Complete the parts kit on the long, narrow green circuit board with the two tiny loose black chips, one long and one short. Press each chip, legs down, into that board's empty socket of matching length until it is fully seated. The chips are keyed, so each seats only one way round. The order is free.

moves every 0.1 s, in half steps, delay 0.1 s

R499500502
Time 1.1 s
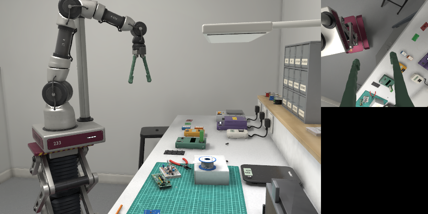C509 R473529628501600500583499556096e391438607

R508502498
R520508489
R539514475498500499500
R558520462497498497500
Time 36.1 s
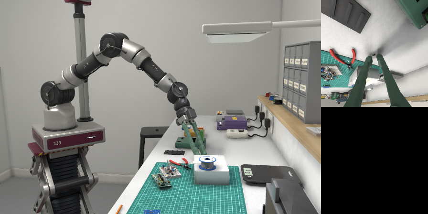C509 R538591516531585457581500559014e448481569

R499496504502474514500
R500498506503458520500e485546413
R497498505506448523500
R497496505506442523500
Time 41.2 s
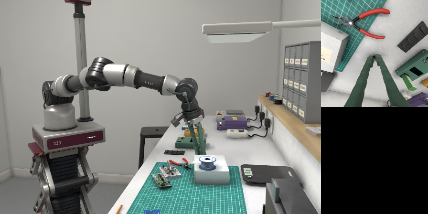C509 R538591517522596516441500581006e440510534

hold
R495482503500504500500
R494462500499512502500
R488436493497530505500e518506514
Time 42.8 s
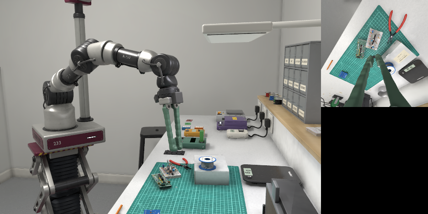C509 R510571472511598482578502562006e429493533

R450534430491558490500
R465544455494538493500
R482538480495520497500
R491528496
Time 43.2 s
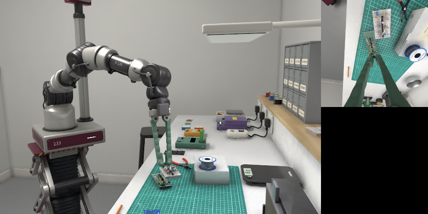C509 R502579458508596474596500529006e426497529

R492518502
R495508503
R497502505
R497500505
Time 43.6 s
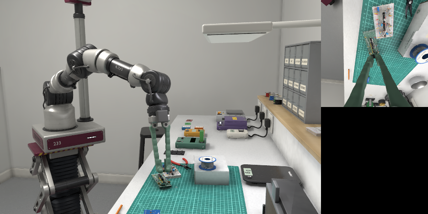C509 R501582457508596474596500528006e426497528

hold
hold
hold
R497508505
R497518505
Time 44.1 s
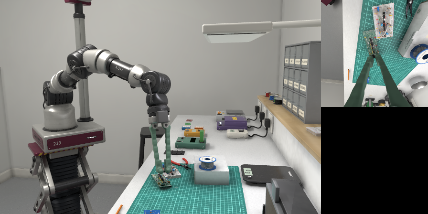C509 R502583457508596474596500528006e426498528

R497520505
R497516505
R495512505
R495508505500502500500
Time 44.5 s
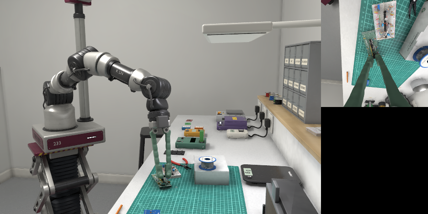C509 R502587457508596474596500528006e427500528

R497504505
hold
R495498505
hold
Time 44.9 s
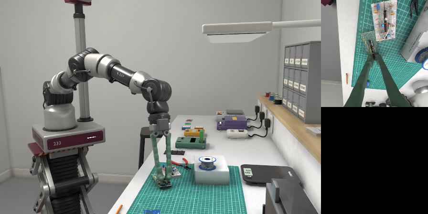C509 R502589457507596474596500527006e427501528

hold
hold
hold
R497500505
hold
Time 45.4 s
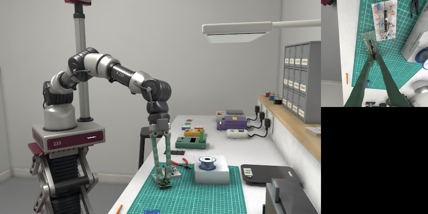C509 R502589457507596474596500527006e427501528

R497502505
R495500503
R495500503
R497500503
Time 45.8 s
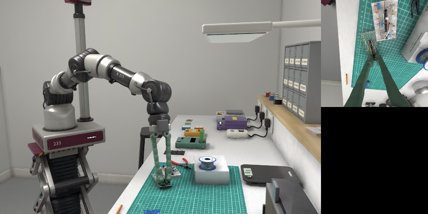C509 R502589456507596474596500527006e427501527

hold
hold
hold
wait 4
R496498507
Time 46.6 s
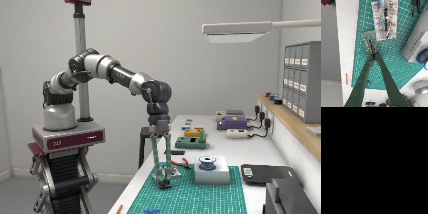C509 R502590456507596474596500527006e427502527

R496498507499498498505
R497498505
hold
hold
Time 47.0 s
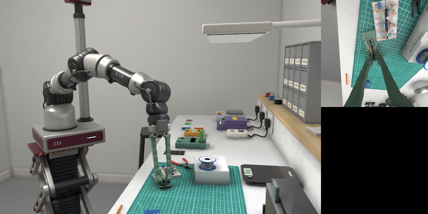C509 R502589456508596474596500528011e427501527

hold
R497494505
R497490505
R495486505
R495488505
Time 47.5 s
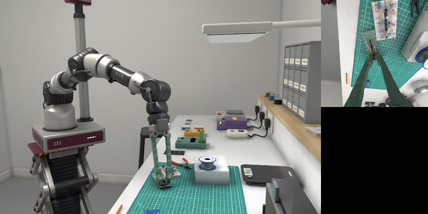C509 R502588456508596474596499528011e427500527

hold
hold
hold
hold
R496496507498500501489
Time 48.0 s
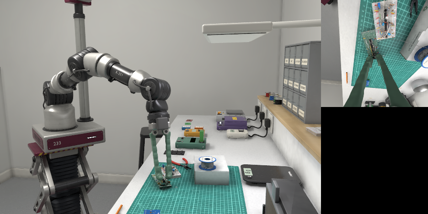C509 R502588456508596474596499528011e427500527

hold
R497498505500500500500
R497498505
R497502505
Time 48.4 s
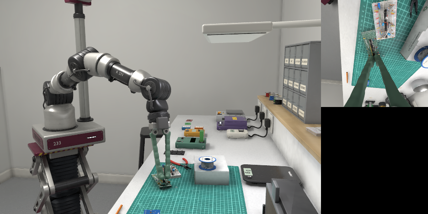C509 R502588456508596474596500528000e427500528

R498504507
R498508507
R497510505
R497512505
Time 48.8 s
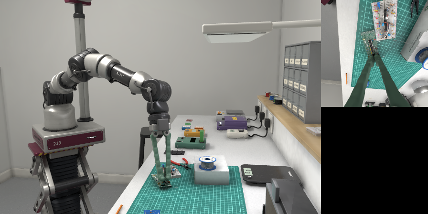C509 R502589456508596473596500528000e427501528

R497516503
R497520503
R499526502
R499530502
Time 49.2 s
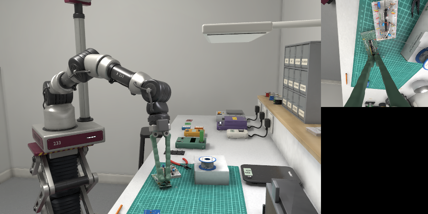C509 R502589456508596473596500528000e428502527

R498534501
R498536501
hold
hold
hold
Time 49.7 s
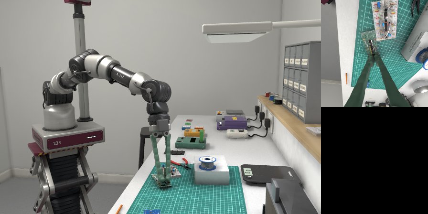C509 R502589456508596473596500528000e428502527

R497514503
R497490505500500500540
R495456505500500500540
R496422507499500498540
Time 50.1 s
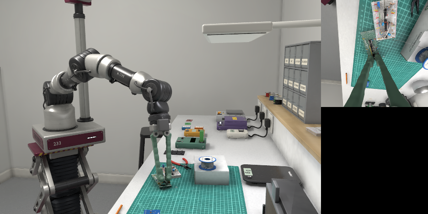C509 R502588456507596474596500528014e428501528

R494420510499500498534
R496440507
R495466505
R495480505
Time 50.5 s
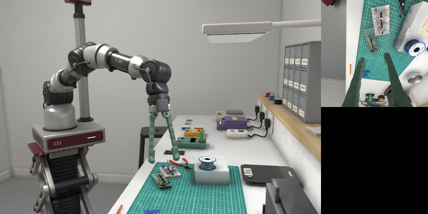C509 R502573456508596474596500528060e427495530

hold
R496496507
hold
hold
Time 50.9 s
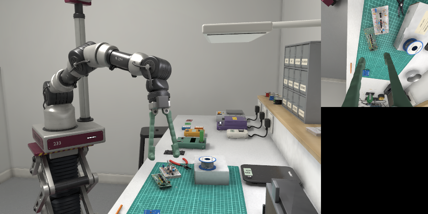C509 R502572456508596474596500528060e427495530

hold
hold
hold
hold
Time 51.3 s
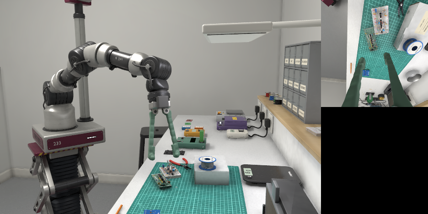C509 R502572456508596474596500528060e427495530

hold
hold
hold
hold
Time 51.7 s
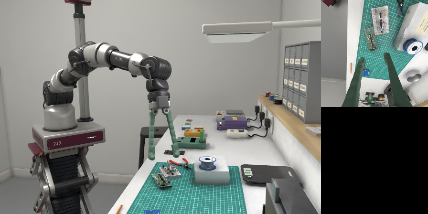C509 R502572456508596474596500528060e427495530

done
